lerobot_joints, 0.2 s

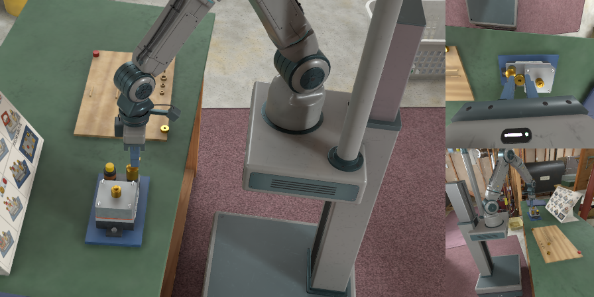R joints -27 25 11 113 -7 42 -147, 427 268 155, 0 0 -100, -17 99 0, 21. Torso joints 511. Base. Camera 194 1416 1286, 2 -73 -68, -99 -10 8
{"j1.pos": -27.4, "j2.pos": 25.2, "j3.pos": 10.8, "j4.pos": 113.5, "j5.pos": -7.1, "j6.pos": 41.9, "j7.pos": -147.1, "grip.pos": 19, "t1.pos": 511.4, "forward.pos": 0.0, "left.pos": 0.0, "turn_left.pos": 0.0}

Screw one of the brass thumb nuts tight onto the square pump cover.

{"j1.pos": -31.0, "j2.pos": 29.7, "j3.pos": 13.7, "j4.pos": 107.0, "j5.pos": -9.9, "j6.pos": 44.4, "j7.pos": -149.0, "grip.pos": 0, "t1.pos": 511.4, "forward.pos": 0.0, "left.pos": 0.0, "turn_left.pos": 0.0}
